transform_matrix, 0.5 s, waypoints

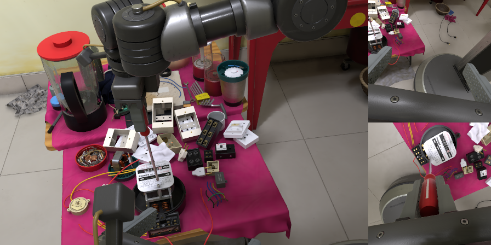R 446 -307 298, 0 0 -100, -17 -99 0, 20. L 369 45 428, -45 -74 -49, -87 50 5, 110. Camera 371 296 808, -1 -75 -66, -99 8 -9
right matrix: 0.986 -0.167 0.000 0.446 -0.167 -0.986 -0.002 -0.307 0.001 0.002 -1.000 0.298; gripper: 0.020
left matrix: -0.207 -0.867 -0.454 0.369 -0.450 0.496 -0.742 0.045 0.869 0.051 -0.492 0.428; gripper: 0.110

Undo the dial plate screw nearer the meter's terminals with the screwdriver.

right matrix: 0.988 -0.152 0.000 0.447 -0.152 -0.988 0.000 -0.307 0.000 0.000 -1.000 0.287; gripper: 0.000
left matrix: -0.207 -0.867 -0.454 0.369 -0.450 0.496 -0.742 0.045 0.869 0.051 -0.493 0.428
